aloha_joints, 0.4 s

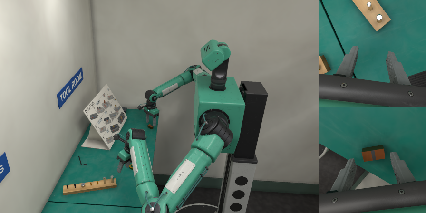R joints 25 80 -49 117 -109 74 -11, 416 -448 45, 0 0 -100, 73 -68 0, 60. L joints 46 44 -54 130 -131 100 36, 489 178 154, 33 -5 -94, -50 -85 -13, 49. Torso joints 673. Base. Camera 247 1253 1071, 6 -88 -46, -100 -8 3
[0.794, 0.770, -0.945, 2.270, -2.283, 1.749, 0.620, 0.44, 0.438, 1.398, -0.852, 2.047, -1.908, 1.290, -0.187, 0.54, 0.673, 0.000, 0.000, 0.000]

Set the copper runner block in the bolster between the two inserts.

[0.794, 0.770, -0.945, 2.271, -2.283, 1.750, 0.621, 0.44, 0.424, 1.361, -0.868, 2.015, -1.949, 1.279, -0.186, 0.54, 0.673, 0.000, 0.000, 0.000]
